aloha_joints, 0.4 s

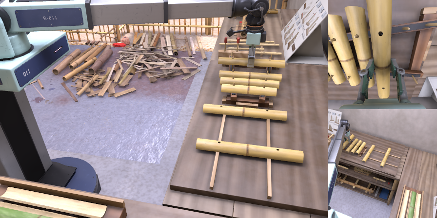R joints -23 87 245 221 0 -87 22, 904 353 110, 0 -1 -100, -1 100 -1, 41. Torso joints 623. Camera 889 -838 670, -25 79 -56, 96 26 -6
[-0.393, 1.511, 0.245, 0.221, -0.006, -1.510, 0.387, 0.42, 0.623]

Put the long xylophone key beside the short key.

[-0.392, 1.482, 0.246, 0.222, -0.006, -1.481, 0.386, 0.32, 0.623]
